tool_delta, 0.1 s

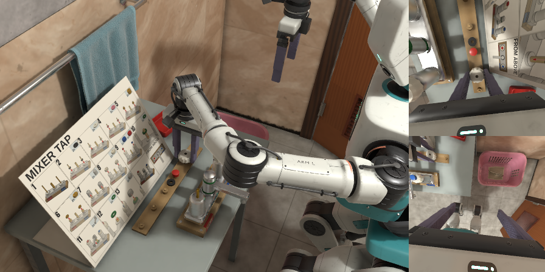R 267 673 1026, 0 100 0, 45 0 89, 128. L -17 903 866, 0 100 0, -91 0 41, 43. Camera 942, 3 69 73, 100 -4 0

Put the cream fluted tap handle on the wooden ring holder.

R500500500 L501500503500500500490
